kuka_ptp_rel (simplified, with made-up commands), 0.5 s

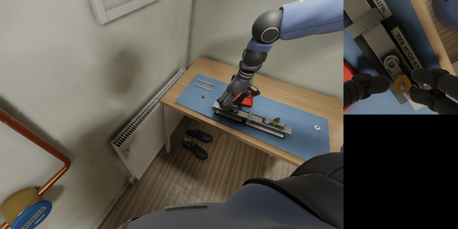R joints -37 117 26 133 -65 6 48, 529 -425 68, 0 0 -100, -20 98 0, 27, tips 0 -26 158, 15 24 160, -15 24 160. Torso joints 537. Base. Camera 140 -15 607, 60 -17 -78, -26 -96 1

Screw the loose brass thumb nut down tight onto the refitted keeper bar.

PTP_REL {A1 0.93, A2 1.46, A3 -1.78, A4 0.00, A5 1.66, A6 0.39, A7 -50.22}
GRIP(27.4)
